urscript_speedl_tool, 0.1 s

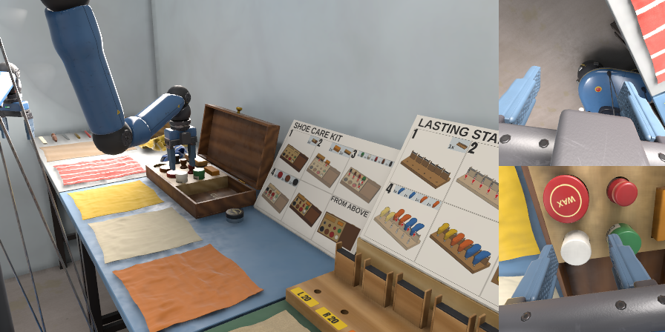R -225 442 1372, 0 100 1, 84 -1 55, 60. L -845 381 1534, 0 100 0, 98 0 -21, 94. Base. Camera 548, 0 31 95, 100 0 0

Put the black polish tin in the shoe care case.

speedl(in_tool([-0.202, 0.027, 0.010, 0.00, 0.04, 0.03]), a=5) # right
rq_move(83) # right
speedl(in_tool([0.000, 0.000, 0.000, 0.00, 0.00, 0.00]), a=5) # left
rq_move(0) # left
set_base([0.000, 0.000, 0.00])
